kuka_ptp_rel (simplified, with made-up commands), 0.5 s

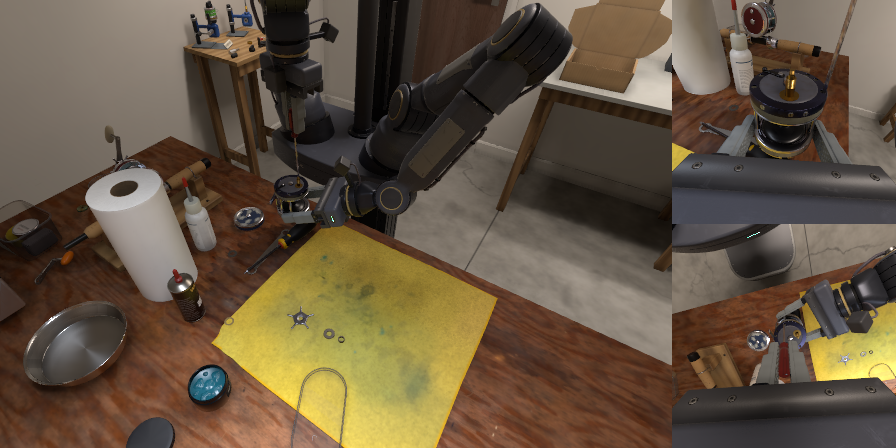R joints -62 37 -21 74 -2 86 53, 380 91 248, 0 0 -100, 16 99 0, 11. L joints 42 34 27 125 65 41 27, 412 99 72, 30 -89 -34, -95 -32 0, 69. Torso joints 529. Base. Camera 863 514 594, -60 -41 -69, -56 83 0

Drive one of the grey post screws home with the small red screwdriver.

R: PTP_REL {A1 9.32, A2 -1.45, A3 14.86, A4 0.17, A5 -7.85, A6 0.53, A7 -59.13}
R: GRIP(0.0)
L: GRIP(59.4)
